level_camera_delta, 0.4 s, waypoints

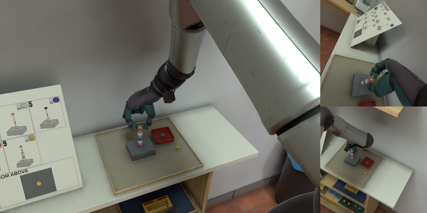R -50 512 624, 0 100 1, -100 0 6, 21, tips 15 29 124, 24 65 125, 6 65 125, -10 40 66, -21 39 60. Camera 630, 1 57 82, 100 -2 0

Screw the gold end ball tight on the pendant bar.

R501501502499403499493t500503500i500495500m500496500r500500500l500500500
